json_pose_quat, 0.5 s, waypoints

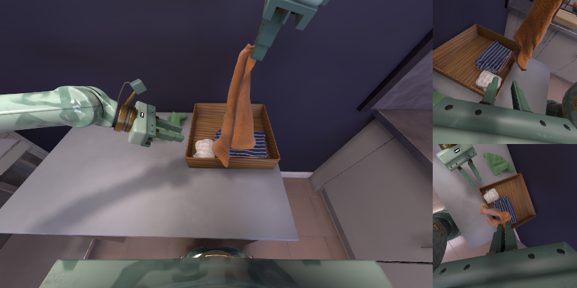R 423 -71 1247, 38 13 -92, 92 -20 35, 4. L 437 112 1023, 20 -76 -62, -96 -26 0, 28. Base. Head 0 52. Camera 152 0 1338, 62 0 -79, 0 -100 0
{"right": {"position": [0.423, -0.071, 1.247], "rotation": [0.072, 0.752, 0.627, 0.190], "gripper": 0.004}, "left": {"position": [0.437, 0.112, 1.023], "rotation": [0.265, 0.716, -0.546, 0.345], "gripper": 0.028}, "base": [0.000, 0.000, 0.000], "head": [0.000, 0.908]}

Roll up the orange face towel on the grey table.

{"right": {"rotation": [0.073, 0.752, 0.627, 0.191], "gripper": 0.001}, "head": [0.002, 0.907]}
